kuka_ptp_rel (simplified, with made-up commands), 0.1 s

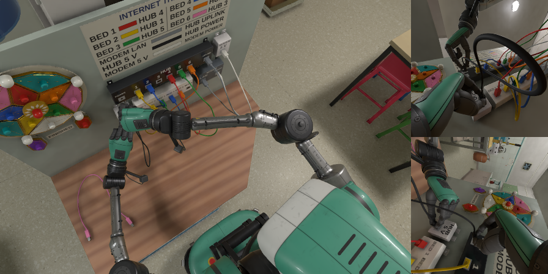R joints 118 0 -90 66 60 -42 -22, 667 187 357, 88 -7 -47, 9 100 1, 1, tips 15 34 124, 16 55 126, 7 45 62, -11 43 56, -22 42 51. L joints 69 48 -73 69 45 54 19, 688 187 220, 78 -62 -5, 9 19 -98, 0, tips 18 -38 124, 16 -58 125, 6 -45 63, -10 -43 56, -22 -41 51. Torso joints 193. Base. Camera 238 261 1099, 28 -29 -92, -55 -83 9

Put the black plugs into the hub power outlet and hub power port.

R: PTP_REL {A1 0.05, A2 0.07, A3 0.01, A4 0.17, A5 -0.07, A6 -0.06, A7 0.12}
R: GRIP(0.0)
L: PTP_REL {A1 0.11, A2 -0.26, A3 -0.03, A4 -0.44, A5 -0.13, A6 0.12, A7 0.17}
L: SET_thumb({thumb_x 2.3, thumb_y -0.5, thumb_z -0.7})
